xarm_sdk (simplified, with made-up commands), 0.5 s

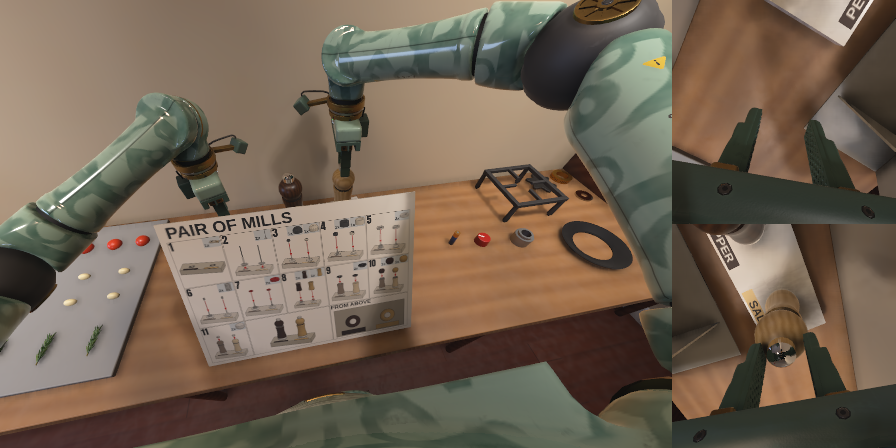R 567 -104 207, 1 0 -100, 100 -6 1, 36. L 513 176 151, 0 0 -100, -93 -37 0, 41. Base. Head -9 51. Camera 124 -12 544, 62 -10 -77, -16 -99 0
right.set_servo_cartesian([566.6, -104.2, 206.7, 179.6, -0.1, 86.4])
right.set_gripper_position(280)
left.set_servo_cartesian([512.8, 175.6, 151.1, 179.9, -0.2, -68.2])
left.set_gripper_position(319)
base.move(0.0, 0.0, 0.0)
head.move(-9.4, 50.7)

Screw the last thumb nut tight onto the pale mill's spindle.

right.set_servo_cartesian([565.9, -104.5, 206.7, 179.6, -0.1, 135.1])
left.set_servo_cartesian([512.8, 175.3, 151.1, 179.9, -0.3, -68.2])
head.move(-9.3, 50.7)
